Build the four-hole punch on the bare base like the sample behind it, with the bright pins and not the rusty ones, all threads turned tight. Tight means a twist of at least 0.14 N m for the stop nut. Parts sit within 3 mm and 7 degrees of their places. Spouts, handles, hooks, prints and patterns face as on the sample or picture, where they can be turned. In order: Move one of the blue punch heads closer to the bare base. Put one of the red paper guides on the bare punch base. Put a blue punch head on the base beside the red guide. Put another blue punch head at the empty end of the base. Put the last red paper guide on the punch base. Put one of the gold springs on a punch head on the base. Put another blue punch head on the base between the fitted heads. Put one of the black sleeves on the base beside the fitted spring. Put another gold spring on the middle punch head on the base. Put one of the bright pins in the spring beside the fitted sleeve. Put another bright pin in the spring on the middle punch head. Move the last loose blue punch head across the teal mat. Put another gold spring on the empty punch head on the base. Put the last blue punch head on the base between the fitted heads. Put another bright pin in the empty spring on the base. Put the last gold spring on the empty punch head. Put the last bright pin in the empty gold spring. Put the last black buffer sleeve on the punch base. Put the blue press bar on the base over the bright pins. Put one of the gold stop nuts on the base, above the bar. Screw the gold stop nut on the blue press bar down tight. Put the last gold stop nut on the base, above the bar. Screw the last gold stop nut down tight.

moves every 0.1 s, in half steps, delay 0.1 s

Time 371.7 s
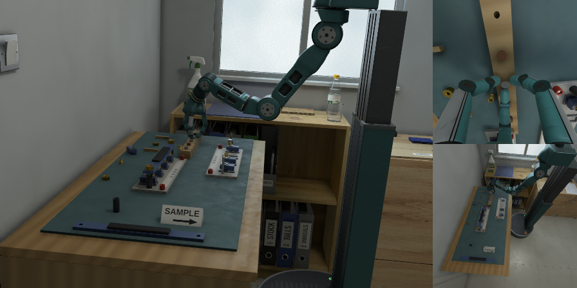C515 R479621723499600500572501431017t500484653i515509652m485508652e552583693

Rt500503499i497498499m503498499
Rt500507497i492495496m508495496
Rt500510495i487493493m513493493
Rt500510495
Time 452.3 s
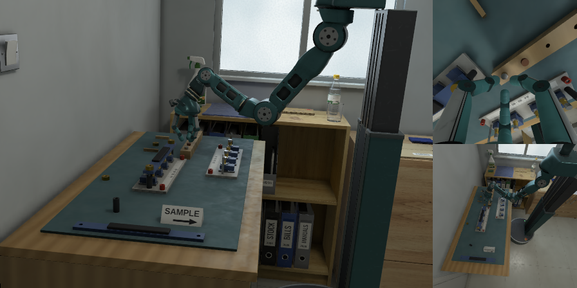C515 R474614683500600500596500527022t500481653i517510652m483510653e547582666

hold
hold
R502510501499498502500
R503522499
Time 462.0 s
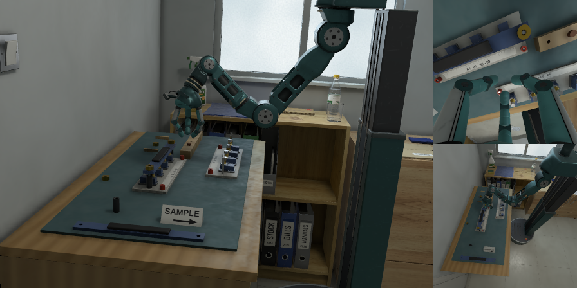C515 R477600646500600500584500554029t500477652i519511652m480511652e547581650

R506496495 B469499551
B464498560
B460498567
B456497572
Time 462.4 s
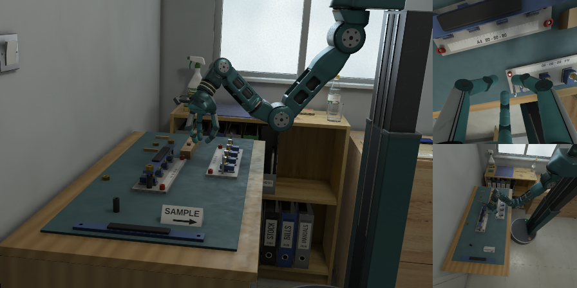C515 R493599623500600500574500567029t500477652i519511652m480511652e562581638

R502500501 B453497575
B452496578
B452496579
B453496577
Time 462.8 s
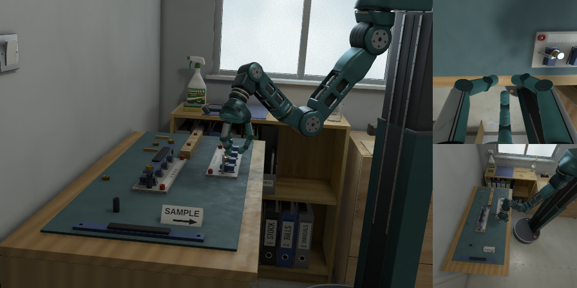C515 R522599595500600500557500582029t500477652i519511652m480511652e586581626

B455497572
B458497567
B461497562
B466498554
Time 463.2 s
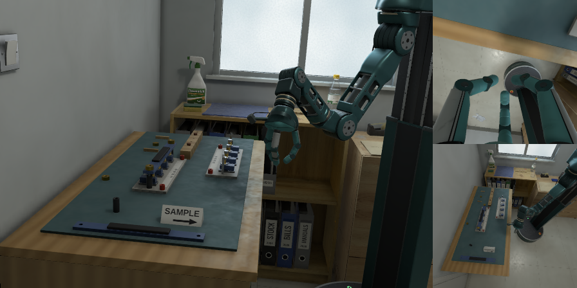C515 R550599579500600500540500592029t500477652i519511652m480511652e603581621

B472498543
R496500501 B480499533
R494502500 B486499523
B494499511
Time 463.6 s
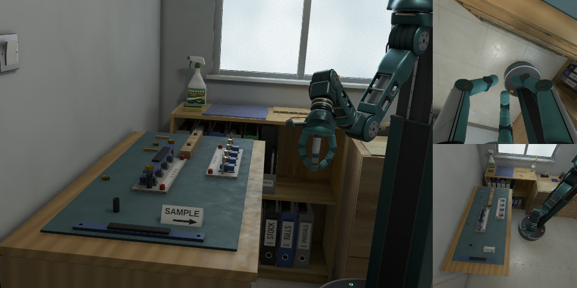C515 R574599570499600500526500597029t500477652i519511652m480511652e621581619

R496502501 B502499505
B511499508
B520500516
B530500526
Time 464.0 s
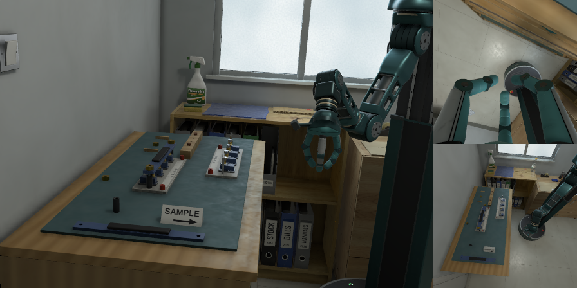C515 R574599569500600500525500597029t500477652i519511652m480511652e620581618

R498504493 B539501532
B546501538
B553502542
B560502546
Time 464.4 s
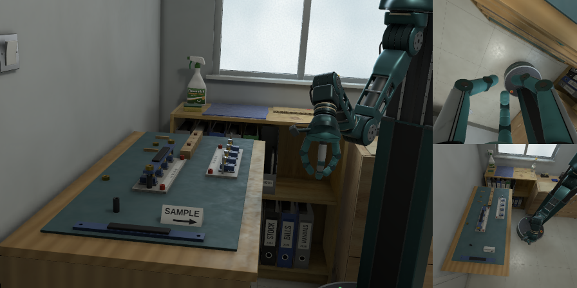C515 R569599548500600500516500599029t500477652i519511652m480511652e609581599

B564503548
B567503551
B569504552
B570504552
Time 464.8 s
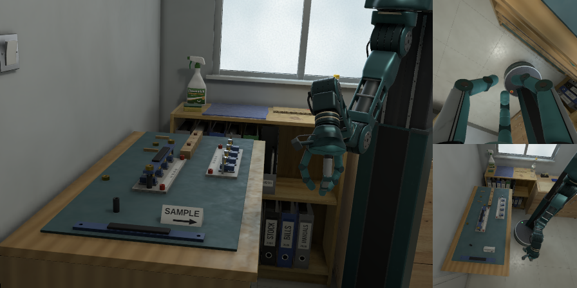C515 R565599520500600500504500600029t500477652i519511652m480511652e599581579

B570504550
B567504548
B563504545
B559503540
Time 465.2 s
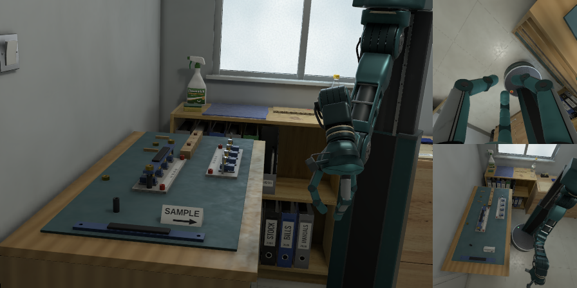C515 R566600481500600500487500599029t500477652i519511652m480511652e589581542

B553503535
B546502531
B537502525
B529501518
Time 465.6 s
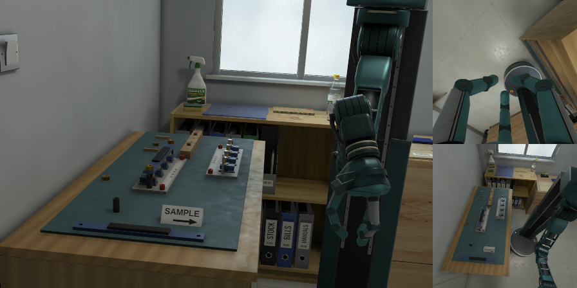C515 R569600456500600500476500597029t500477652i519511652m480511652e586581520

R500496506 B520501512
R500496506 B510501505
B502501500
R501498504 B500501493
